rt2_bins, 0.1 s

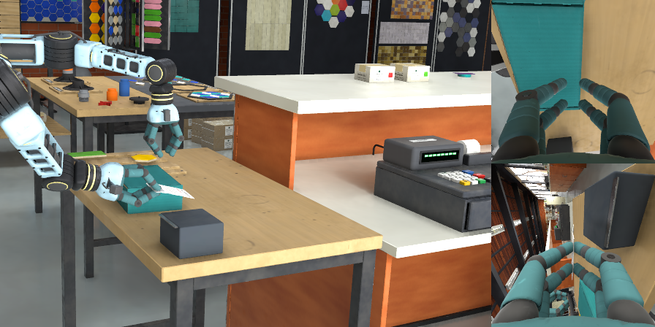R 415 -346 121, 97 -2 -24, -24 1 -97, 0, tips 19 -5 131, 19 6 131, -19 4 130, -19 -7 130. L 572 -23 128, 5 0 -100, 99 -9 5, 17, tips 19 16 131, 19 -17 131, -19 -16 131, -19 17 131. Base. Camera -172 -1875 581, 46 85 -24, 88 -47 4

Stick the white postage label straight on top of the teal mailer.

0 132 146 128 128 130 127 254 128 128 128 128 128 128 128 128 128 128 128 128 128 128 128 128 128 128 217 128 128 128 128 128 128 128 128 128 128 128 128 128 128 128
